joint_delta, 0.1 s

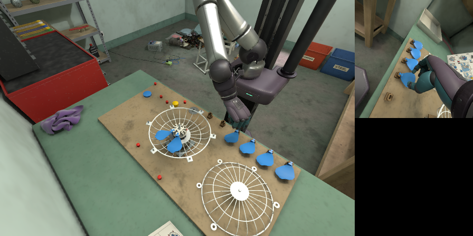R joints 61 47 78 131 -22 28 -59, 344 131 98, 1 0 -100, 8 100 0, 15, tips 15 26 125, 15 68 125, 6 43 74, -10 41 66, -22 39 59. Torso joints 667. Base. Camera 795 263 626, -45 -48 -76, -70 71 -3

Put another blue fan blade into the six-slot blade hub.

R444514440524475445502499t500500500i499500500m500500500r500500500l500500500 B500500500
